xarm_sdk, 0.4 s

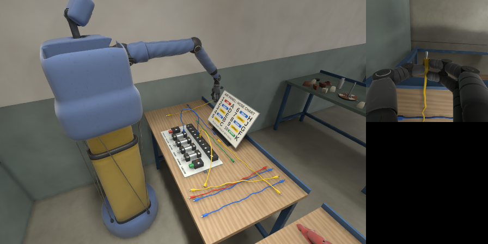R 110 -1151 894, -1 1 -100, -98 18 1, 4, tips 0 -16 159, 15 12 160, -15 9 160. Base. Camera -1199 85 1847, 70 -43 -57, -54 -84 -2
arm.set_servo_cartesian([110.2, -1150.6, 893.6, 179.2, 0.6, -100.2])
arm.set_gripper_position(23)
arm.move_thumb(0.0, -16.0, 158.8)
arm.move_index(15.2, 12.0, 160.2)
arm.move_middle(-15.2, 9.4, 159.7)
base.move(0.0, 0.0, 0.0)

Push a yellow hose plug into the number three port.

arm.set_servo_cartesian([110.6, -1152.2, 892.9, 179.4, 0.1, -100.2])
arm.set_gripper_position(0)
arm.move_thumb(0.0, -7.6, 154.0)
arm.move_index(15.2, 5.1, 156.7)
arm.move_middle(-15.2, 3.2, 156.6)
base.move(0.0, 0.1, 0.0)
